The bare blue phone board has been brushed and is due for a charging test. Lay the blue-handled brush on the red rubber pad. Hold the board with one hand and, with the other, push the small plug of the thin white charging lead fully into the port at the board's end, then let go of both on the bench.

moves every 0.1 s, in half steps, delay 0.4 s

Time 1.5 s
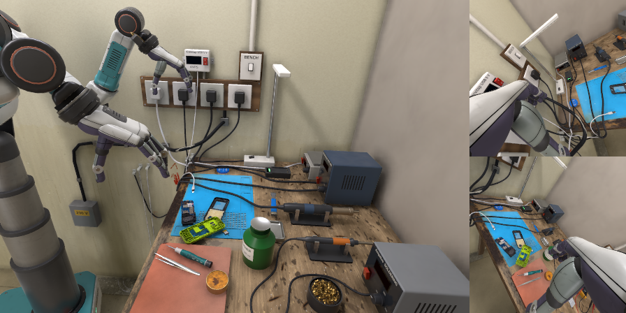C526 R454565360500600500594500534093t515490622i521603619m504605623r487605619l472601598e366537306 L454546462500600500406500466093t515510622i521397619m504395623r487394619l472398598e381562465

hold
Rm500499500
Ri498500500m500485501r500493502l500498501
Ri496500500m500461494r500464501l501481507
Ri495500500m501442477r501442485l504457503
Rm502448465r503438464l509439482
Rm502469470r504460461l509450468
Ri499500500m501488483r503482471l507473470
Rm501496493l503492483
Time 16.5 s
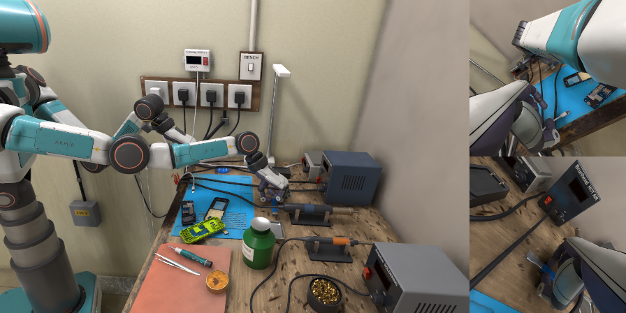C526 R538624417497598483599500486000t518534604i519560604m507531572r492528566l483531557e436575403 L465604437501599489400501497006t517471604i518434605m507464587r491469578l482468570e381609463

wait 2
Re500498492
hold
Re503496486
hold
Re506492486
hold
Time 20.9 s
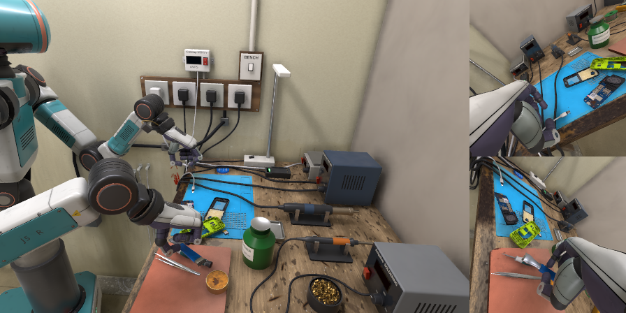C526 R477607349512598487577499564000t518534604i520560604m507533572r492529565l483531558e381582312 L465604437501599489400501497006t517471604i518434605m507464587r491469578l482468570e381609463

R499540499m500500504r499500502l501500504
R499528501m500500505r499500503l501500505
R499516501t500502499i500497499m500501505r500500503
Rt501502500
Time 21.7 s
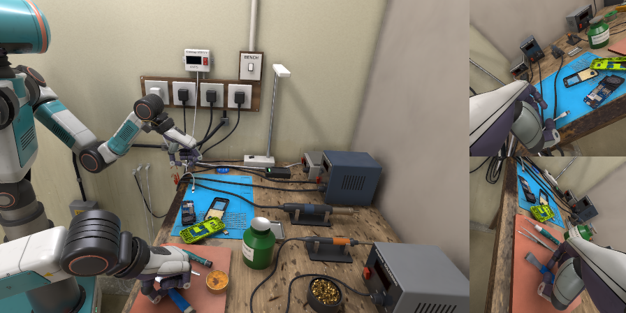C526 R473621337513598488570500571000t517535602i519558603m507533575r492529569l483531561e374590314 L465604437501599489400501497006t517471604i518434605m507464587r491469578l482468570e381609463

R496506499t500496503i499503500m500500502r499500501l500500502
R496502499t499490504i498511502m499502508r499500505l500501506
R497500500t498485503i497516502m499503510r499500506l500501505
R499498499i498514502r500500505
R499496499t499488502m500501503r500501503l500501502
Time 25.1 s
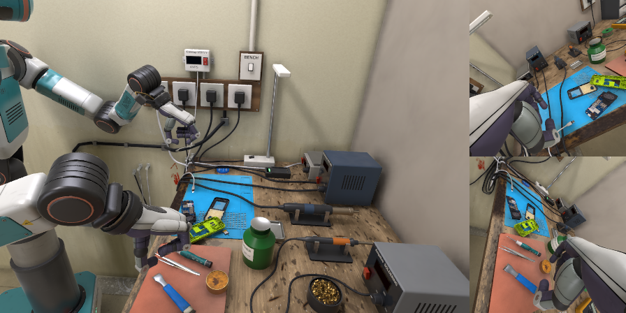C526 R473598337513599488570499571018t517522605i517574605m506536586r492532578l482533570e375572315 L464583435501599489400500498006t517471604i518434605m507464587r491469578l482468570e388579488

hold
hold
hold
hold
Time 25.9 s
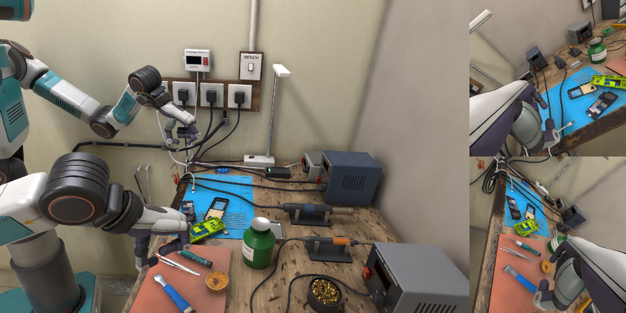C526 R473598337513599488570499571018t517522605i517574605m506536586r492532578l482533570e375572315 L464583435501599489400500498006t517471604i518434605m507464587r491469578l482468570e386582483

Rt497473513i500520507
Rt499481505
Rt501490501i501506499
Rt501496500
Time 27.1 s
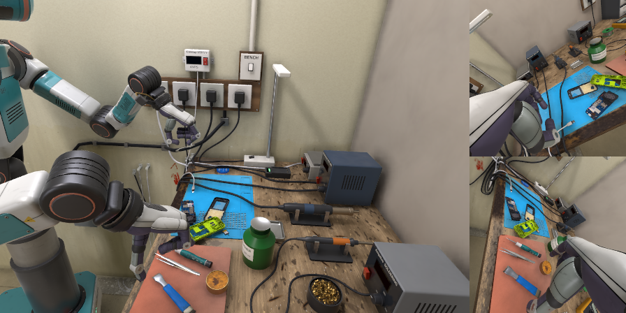C526 R473597339512599489572499570057t515496622i515599620m506536586r492532578l482533570e375572315 L465584435501599489400501498006t517471604i518434605m507464587r491469578l482468570e386582483

R501504569511522506500t500507500i500490501 L507538499e500494525
R501506575511522506500t500505500 L510540510e500494528
R497494506499498499500t500504500i500495500 L499496510499500499500e500500500
R499490479t500504500i500499500 L500478523499498499500e500498497
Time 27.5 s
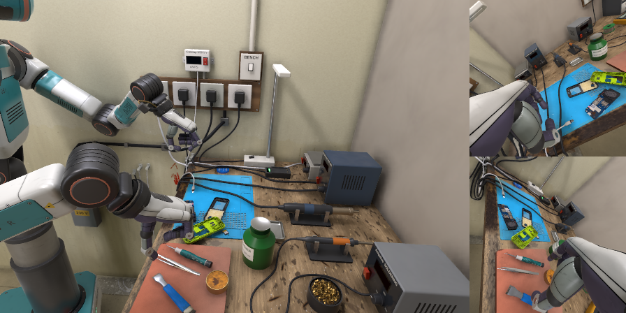C526 R473598349508599493579498562037t515509622i515587623m506536586r492532578l482533570e376574316 L466590435501599489400500497006t517471604i518434605m507464587r491469578l482468570e386582487

R501496496497496500500t500499500
Rt500501500i499500500 L503486525e500500503
R499494507t500498500i500502500 Le500500503
R494494503t500502499i500498500m500499498r500499497l500499498 L497500508
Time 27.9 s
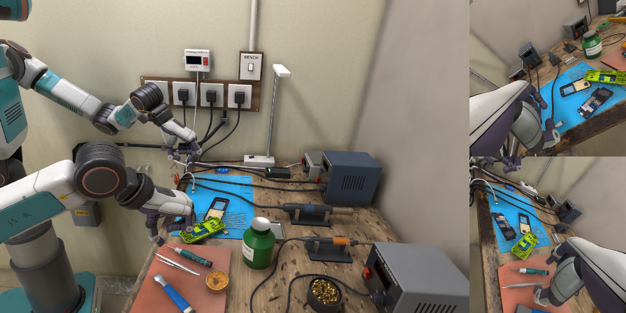C526 R473599353506600496583497556026t515516622i515578623m506536586r492532578l482533570e378576318 L465595430500599488400500499006t517471604i518434605m507464587r491469578l482468570e386581489

Rt500502499m500498496r500499496l501499497
Ri500498500m500498496r500499496l501499496 L499502507e493510487
Ri500499500m500498496r500499496l501499497 L500502506e490514482
Rt500505500i500495500m500499496r500499496l501500497 Le494508486
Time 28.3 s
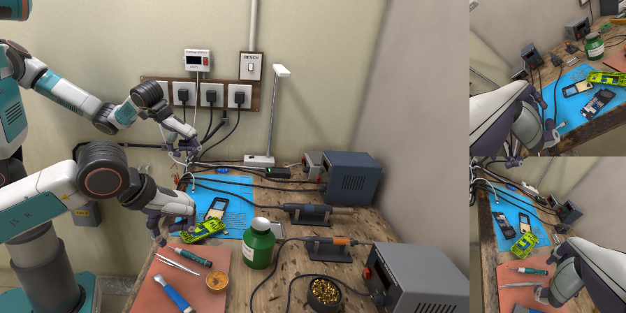C526 R474599354505600497582498557026t515516622i515579623m506536586r492532578l482532570e379575318 L466593431500599488400500498006t517471604i518434605m507464587r491469578l482468570e386581489

R499498496r500499496 L499498496500502500500
Rm500500497
Rr500500497
Rm500503507r499502506l499501507
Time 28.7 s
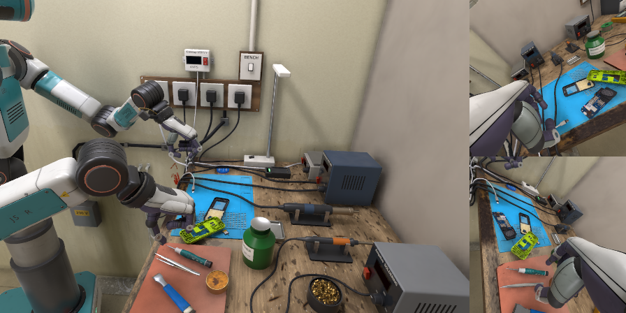C526 R473599355505600496583498556022t515518621i515576623m506534582r492530574l483531566e378575317 L466594432500599488400500498006t517471604i518434605m507464587r491469578l482468570e385583486

R500500503t500497501i500504500
Rt500495501i500505500r500501504
Rr500500501
L499500499
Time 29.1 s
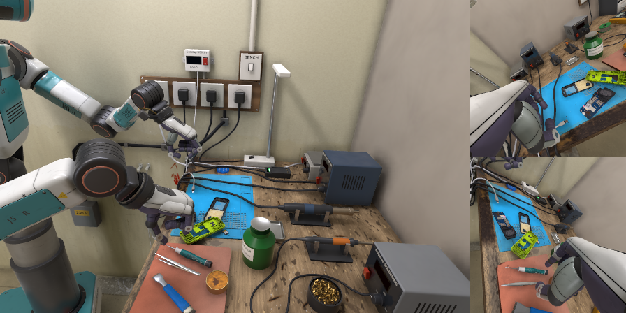C526 R473599354505600496583498556015t515523621i515572623m506534579r492530572l483531564e378575317 L466593431500599488400500499006t517471604i518434605m507464587r491469578l482468570e385583486

hold
hold
hold
hold
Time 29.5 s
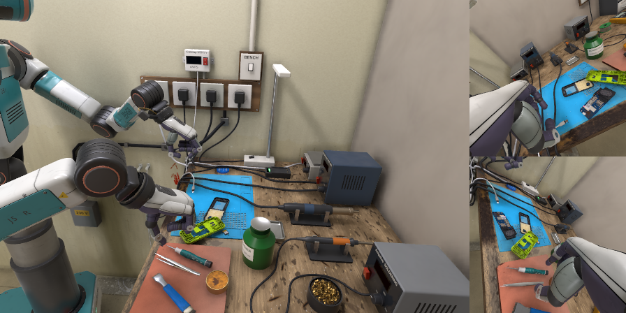C526 R473599355505600496583498556023t515519622i515576623m506537586r491531578l482532570e378575317 L466593432500599488400500499006t517471604i518434605m507464587r491469578l482468570e385583486

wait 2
L500498500e494510483
Le484522459
Le477528441
Le475526435
Le476520434
Le483512449
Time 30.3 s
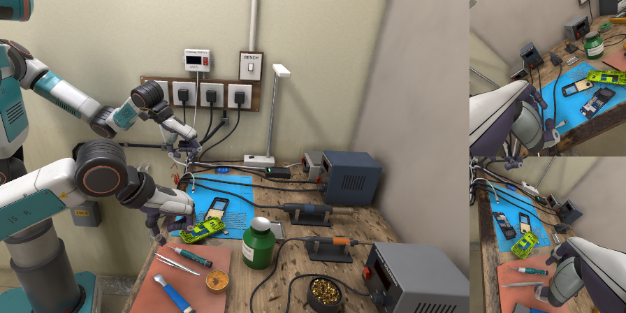C526 R473599355505600496582498556023t515518622i515576623m506537586r491531578l482532570e378575317 L466593432500599488400500499006t517471604i518434605m507464587r491469578l482468570e384584484

hold
hold
hold
hold
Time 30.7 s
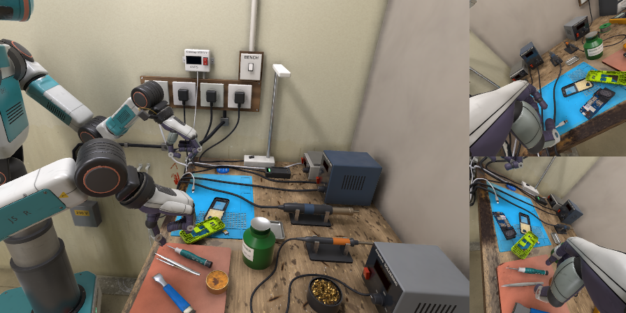C526 R473599355505600496583498556023t515518622i515576623m506537586r491531578l482532570e378575317 L466593432500599487400500499006t517471604i518434605m507464587r491469578l482468570e379589470

hold
hold
hold
hold
hold
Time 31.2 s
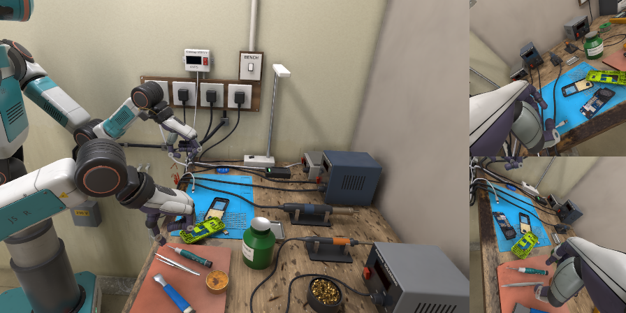C526 R473599355505600496582498556023t515518622i515576623m506537586r491531578l482532570e378575317 L466594432500599488400500498006t517471604i518434605m507464587r491469578l482468570e379590468

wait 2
L509512486503498500500e507494501
L520526472506494500500e516484504
L527536462506492500500e523476506
L531540458506490500500e527470504
R499500499 L530538459507490499500e531466500
L526532463507492499500e528464497
L518524473e521470493
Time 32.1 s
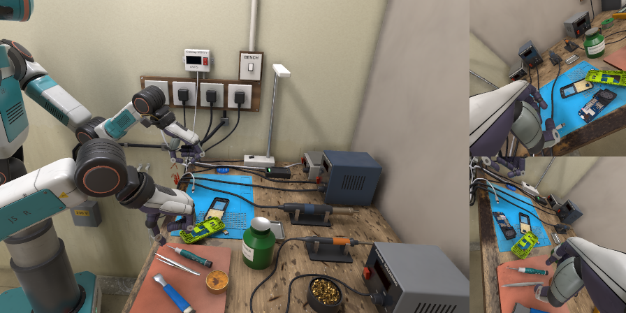C526 R473599355505600496583498556023t515518622i515576623m506537586r491531578l482532570e378575317 L469597427500600491400499496006t517471604i518434605m507464587r491469578l482468570e380588468

L513516482503496500500e513480493
hold
hold
hold
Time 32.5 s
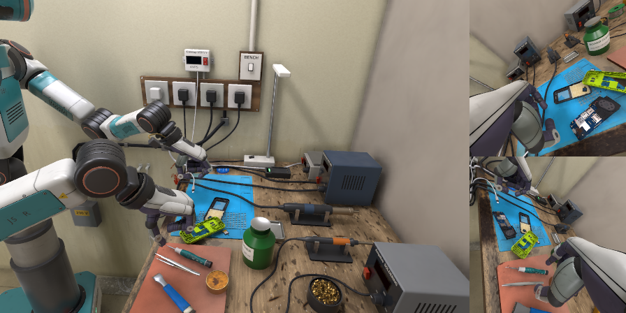C526 R473599354505600496582498556023t515518622i515576623m506537586r491531578l482532570e378575317 L475606419500600496401500489006t517471604i518434605m507464587r491469578l482468570e387581468

hold
L500500500
hold
hold
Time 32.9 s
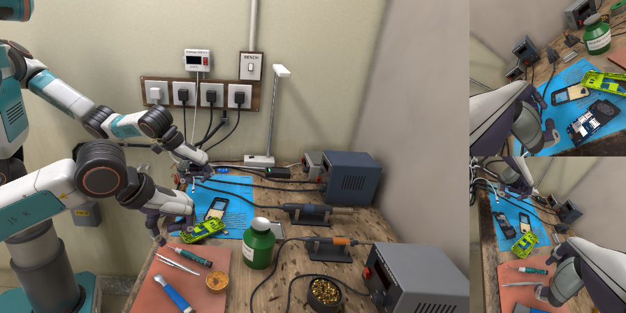C526 R473599355505600496582498556023t515518622i515576623m506537586r491531578l482532570e378575317 L476607418500600497401500488006t517471604i518434605m507464587r491469578l482468570e389578467

hold
R500496500 L500496500
R500486500e500484497 L500486500e508476517
R499472501e499468496 L499472499e516446530
R499458501e499454496 L499458501e517428531
R499450499e500448494 L500448500e517422528
R500450500e500452494 L500450500e514426523
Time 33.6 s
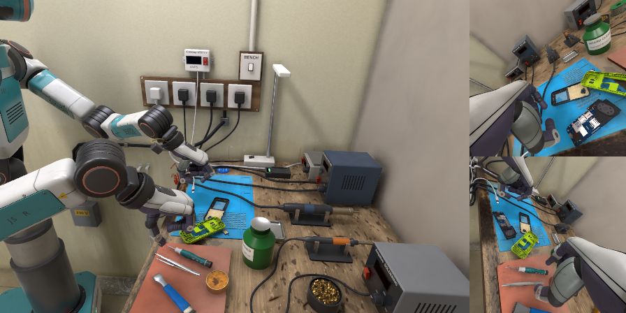C526 R473599355505600496582498556023t515518622i515576623m506537586r491531578l482532570e378575317 L476607418500600497401500488006t517471604i518434605m507464587r491469578l482468570e389578467

R499456501e499456496 L500456500e510432518
R500460500e497458497 L499460501e507438516
R500464500e497458497 L499462501e506440511
R500464500e497458497 L500464500e506436511
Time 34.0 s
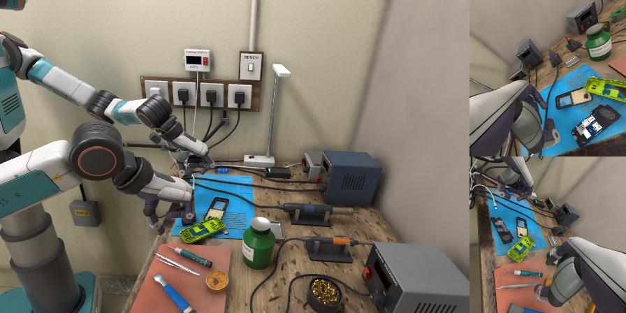C526 R473590355506600496582498557023t515518622i515576623m506537586r491531578l482532570e378565316 L477598417501600497401500488006t517471604i518434605m507464587r491469578l482468570e392563473

R497460500e497458497 L500462500e510428513
R499462501e497458497 L499462501e511424514
R499472501e496460499 L500470500e508426511
R500486500e496474499 Le508438508
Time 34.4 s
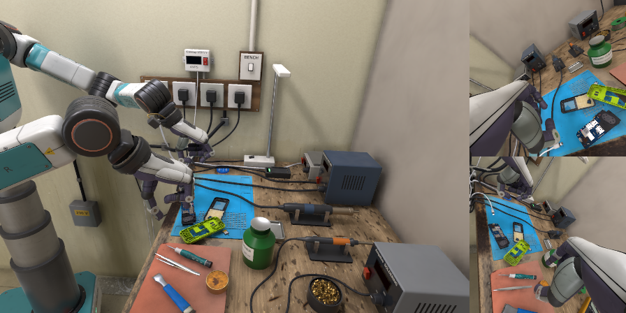C526 R473581355505600496583498556023t515518622i515576623m506537586r491531578l482532570e378556315 L476589418501600497401500488006t517471604i518434605m507464587r491469578l482468570e394549476

hold
L499500501
hold
hold
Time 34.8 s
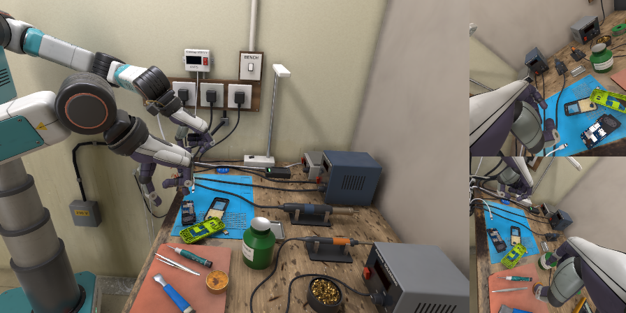C526 R473573355505600496582498556023t515518622i515576623m506537586r491531578l482532570e378546315 L477582418501600497401500488006t517471604i518434605m507464587r491469578l482468570e397533479

hold
hold
L500498500
hold
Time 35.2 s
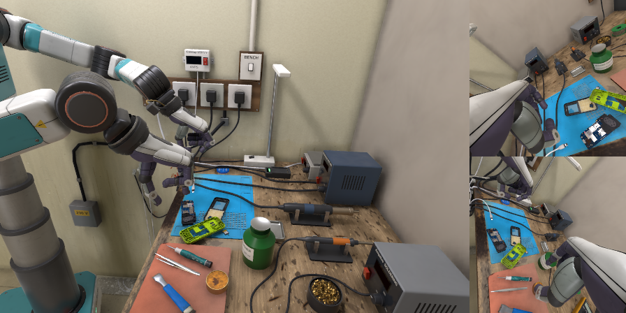C526 R473573355505600496582498556023t515518622i515576623m506537586r491531578l482532570e378545315 L476582418500600497401500488006t517471604i518434605m507464587r491469578l482468570e397529479

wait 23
R500504506500502500500 L499504501
R499510513501504501500 L499510504
R499516521504506501500 L497516506
R500520528504508501500 L496520507
R500524534506510503500 L494526511
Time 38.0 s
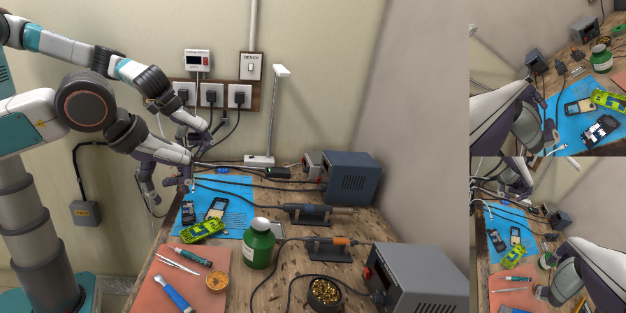C526 R473573355505600496582498556023t515518622i515576623m506537586r491531578l482532570e378545315 L476582418500600497401500488006t517471604i518434605m507464587r491469578l482468570e397529479

R501530541506512503500 L494532514e494510511
R501538549507514504500 L494540514
R500542554510516504500 L494544514
R500544557510518504500 L493548516
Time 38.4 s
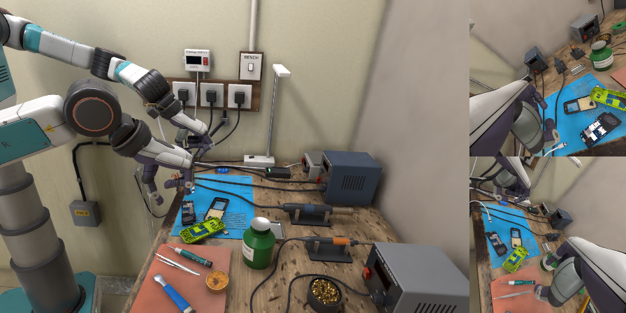C526 R473577359504600498585498553023t515518622i515576623m506537586r491531578l482532570e378548317 L476585419500600497401500488006t517471604i518434605m507464587r491469578l482468570e397531480

R500544557508518503500 L493548518499500499500
R500544557510518504500 L493548518
R500542557510518504500 L493546516
R500544551507516504500 L493542513
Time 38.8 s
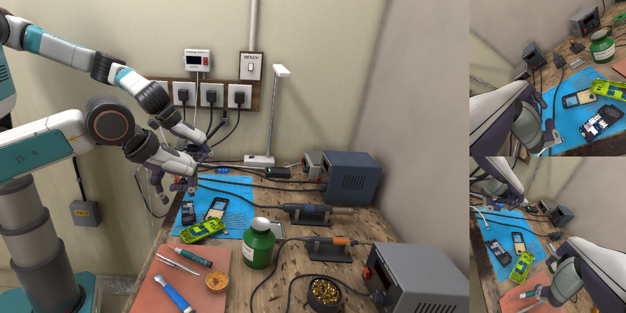C526 R473585370501600504590498543023t515518622i515576623m506537586r491531578l482532570e379554322 L475594422500600497401500488006t517471604i518434605m507464587r491469578l482468570e395535482

R501542544507514504500 L493538516
R500542537507512501500 L494534514e496510504
R499542527504508501500 L494530511
R499540516501504501500 L496524507
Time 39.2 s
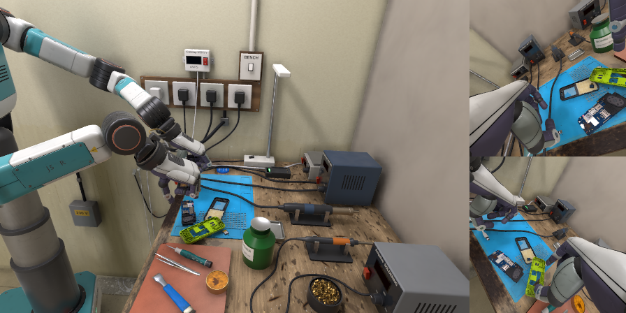C526 R473595383498599511595498530023t515518622i515576623m506537586r491531578l482532570e380563331 L474604425501600496401500488006t517471604i518434605m507464587r491469578l482468570e392540484

R500534508503502500500 L496522507
R499530504 L497518506
R499524501500502500500 L497514506
R500518500 L499510504
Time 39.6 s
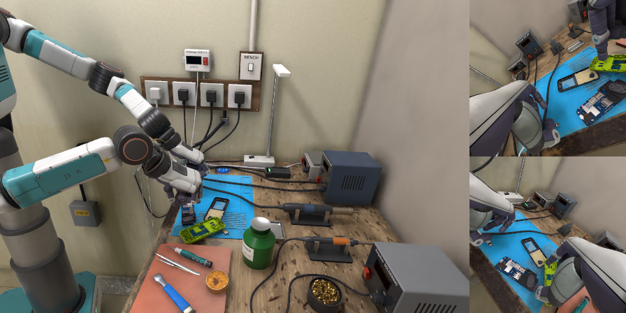C526 R473605391497599516598500521023t515518622i515576623m506537586r491531578l482532570e379570339 L472612428501600496401500488006t517471604i518434605m507464587r491469578l482468570e391543485

R500510500 L500508503
R500504500
hold
hold
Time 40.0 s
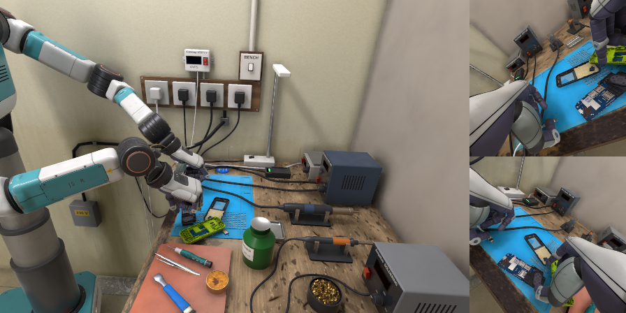C526 R474611392497599517598500520023t515518622i515576623m506537586r491531578l482532570e378572342 L472617430501600496401500488006t517471604i518434605m507464587r491469578l482468570e390545484

hold
hold
hold
R499498501 L497498500
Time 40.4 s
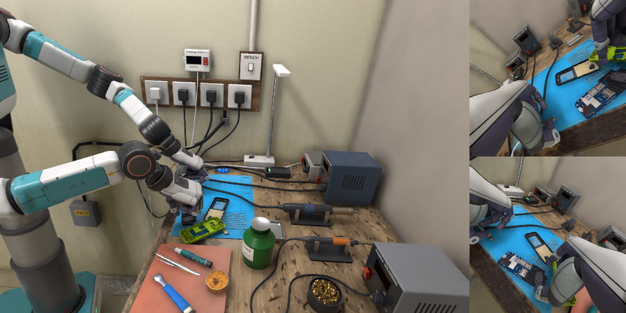C526 R474613392497599517598500520023t515518622i515576623m506537586r491531578l482532570e378572342 L472618430501600496401500488006t517471604i518434605m507464587r491469578l482468570e389546484

hold
hold
R500498500 L500498500
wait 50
R501508501 L500504508
R501516504 L500510517501500501500
R500520503500498500500 L499518521503498500500
R500520500 L499520518
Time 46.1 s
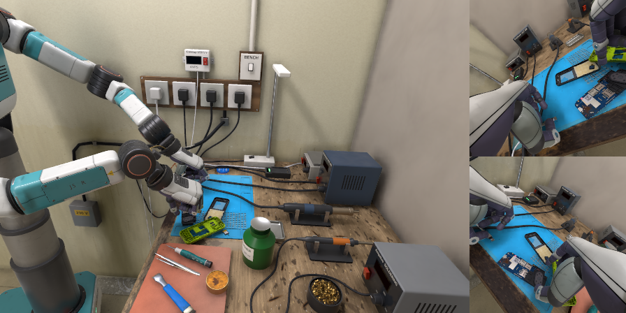C526 R474613393497599517598500520023t515518622i515576623m506537586r491531578l482532570e378572342 L472618430501600496401500488006t517471604i518434605m507464587r491469578l482468570e389546484

R500516500 L499518513
R500510500 L500512508
R500504500 L499506504
hold
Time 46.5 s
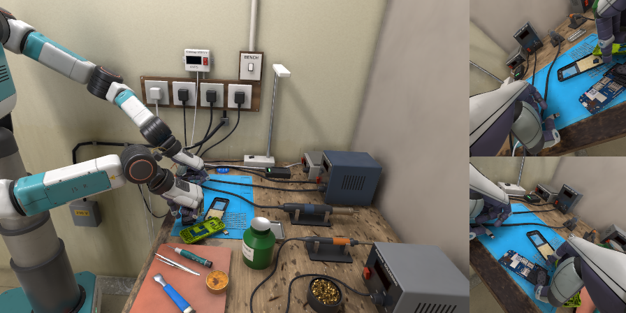C526 R474616393497599517598500520023t515518622i515576623m506537586r491531578l482532570e378573343 L472621433501600498401501487006t517471604i518434605m507464587r491469578l482468570e389547485

hold
hold
hold
hold
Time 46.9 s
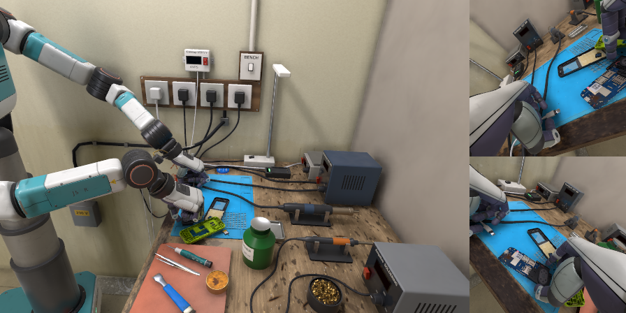C526 R474619393497599517598500520023t515518622i515576623m506537586r491531578l482532570e378573344 L471623435501600498401501487006t517471604i518434605m507464587r491469578l482468570e388548485

hold
R500502500 L500502500
R500506500 L500504500
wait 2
L500500500
hold
Rt500500499
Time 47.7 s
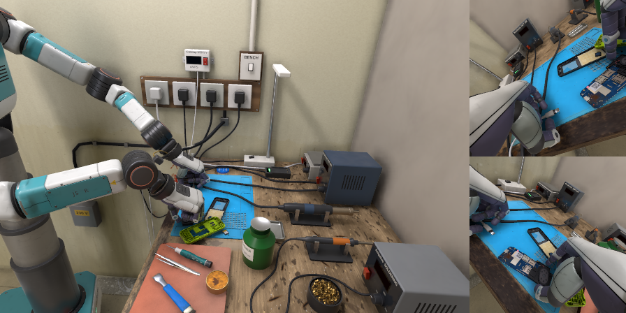C526 R474619393497599517598500520023t515518622i515576623m506537586r491531578l482532570e378573344 L471624435501600498401501487006t517471604i518434605m507464587r491469578l482468570e388548485

Rt499500499
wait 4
L500502500
L500504500
Rt500500501
hold
hold
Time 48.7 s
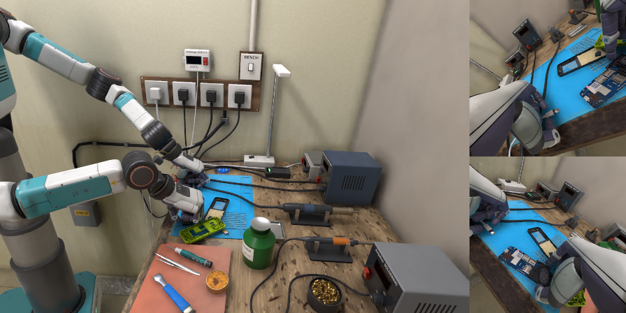C526 R474619393496599517598500520024t515518621i515576623m506537586r491531578l482532570e378573344 L472624435501600498401501487006t517471604i518434605m507464587r491469578l482468570e388548485

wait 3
Rt500501500i499492500 Lt500499500i499501501
Rt500505500i500487499 Lt500495500i500504500
hold
Rt500501500i500497500 L497504500i501505499
Rt501505499i501494500m500499499r500500499l501500500 Lt500498500i501505499
Rt501509498i501491499m500498496r500499496l501499497
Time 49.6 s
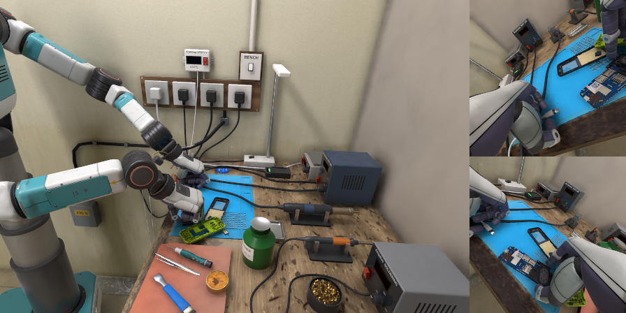C526 R474619393496599517598500520023t515518622i515575623m506537586r491531578l482532570e378573344 L472624435501600498401501487006t517470604i518434605m507464587r491469578l482468570e388549485

Rl502499496 L500502500501500501500t500498500i500504499
Ri501491499m500498496r500499496 Lt500498500i500504499
Rm500498496r500499496l502500496 Lt501500500i500500501
Rm500498496r500499496l501499496 Lt501499499i501502499m500500498r500501498l501500499
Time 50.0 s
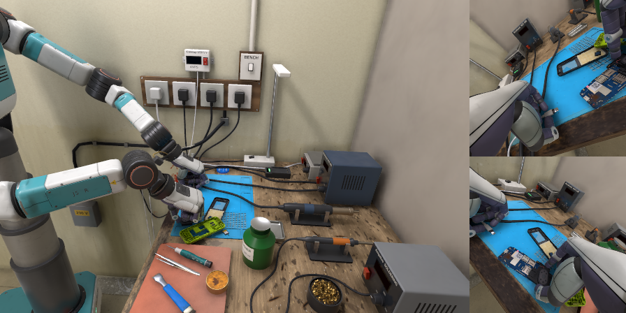C526 R474619393496599517598500520019t515519622i515569623m506537586r491531578l482532570e378573344 L471624435501600497401501487000t517466604i519440604m507464587r491469578l482468570e388549485

Rm500499496r500499496 Lt501498498i501503498m500502496r500501496l501501496
Rm500499496r500499496l501500497 Lm500502496l502501496
Rm500499496r500499496 Lt500497499i500504498m500502496r500501496l502501496
Lm500502496r500501496l502500496
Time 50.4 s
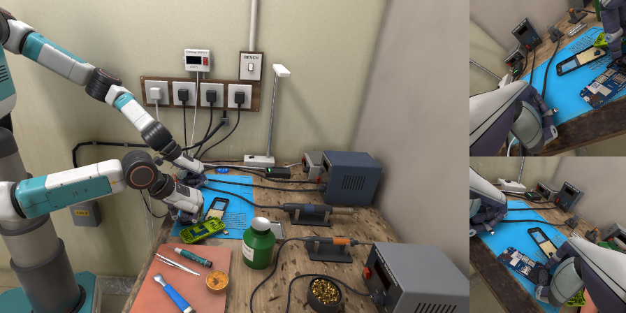C526 R474619393496599517598500520017t515518622i515567623m507534581r492530574l483531566e378573344 L471624435500600498401500487000t517465604i519443604m507464587r491469578l482468570e388549484

Rm500500497r500500496l500501498 Lm500502496r500501496l501501496
Lm500501496r500501496l501500497
Lm500501496r500501496l500500497
Rm500500498r500500497
